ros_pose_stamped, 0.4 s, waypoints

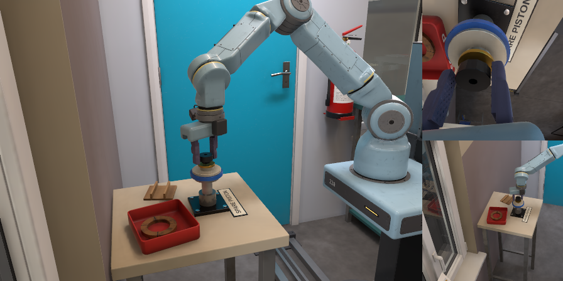R 587 30 138, 0 1 -100, -90 -44 -1, 43. Camera 774 805 442, -22 -92 -32, -97 25 -4
pose: {position: {x: 0.5871, y: 0.0298, z: 0.1379}, orientation: {x: -0.849, y: 0.529, z: 0.001, w: 0.005}}
gripper: {position: 0.0429}

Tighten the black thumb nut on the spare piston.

pose: {position: {x: 0.5920, y: 0.0264, z: 0.1369}, orientation: {x: -0.919, y: 0.395, z: -0.002, w: 0.003}}
gripper: {position: 0.0269}
